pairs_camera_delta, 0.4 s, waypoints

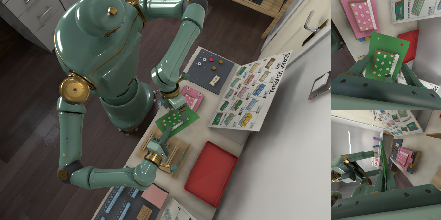R 18 84 736, 47 -75 46, 25 61 75, 8. L 50 10 735, 25 60 76, 52 58 -63, 89. Base. Camera 920, 0 -31 -95

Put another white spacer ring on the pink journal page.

R: position x=+0 y=+0 z=+0 grip=-7 | L: position x=+8 y=+16 z=+22 rotation rx=-1.1 ry=+0.3 rz=+1.0 | base forward=+0 left=+0 turn_left=+0.0
